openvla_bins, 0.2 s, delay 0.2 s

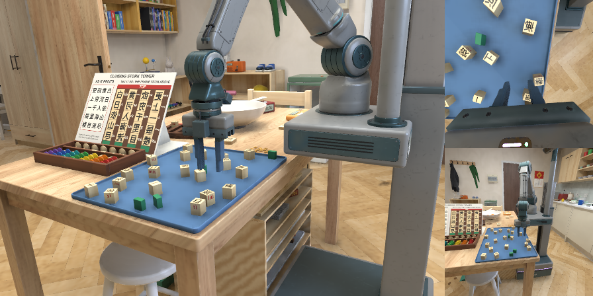R -28 40 789, 4 96 28, 90 8 -42, 38. Base. Camera 334, -5 -96 -28

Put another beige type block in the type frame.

121 141 104 128 128 128 88 128 128 128
